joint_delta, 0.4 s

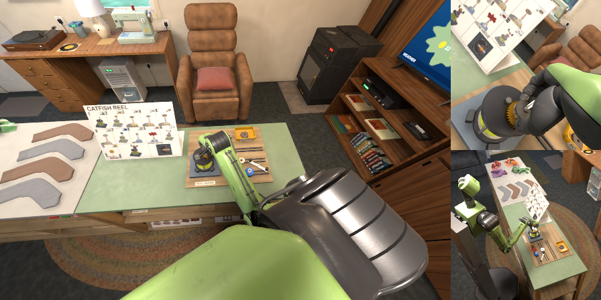R joints 6 2 114 -81 4, 506 -169 147, 3 0 -100, 100 -6 3, 30, tips 15 24 124, 24 69 125, 7 70 125, -10 42 56. Torso joints 816. Base. Head -31 56. Camera 111 -37 759, 48 -29 -83, -51 -86 0

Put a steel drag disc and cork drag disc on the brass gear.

R497500496508500485t501509498i499496499m500494498r500501500 B500500500 E500500
